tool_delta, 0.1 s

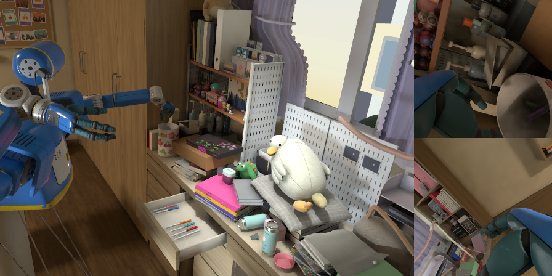R -234 310 798, 89 17 42, 40 12 -91, 96, tips 15 -12 123, 21 106 124, 4 106 125. L -201 682 1869, -25 89 38, -74 7 -67, 24, tips 15 -20 125, 15 -75 125, 7 -44 74. Base. Camera 1034, 2 39 92, 100 -6 0

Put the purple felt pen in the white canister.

R500500499500500500500 L487539467500500500505t500503500i500497500m500500500 B500500500
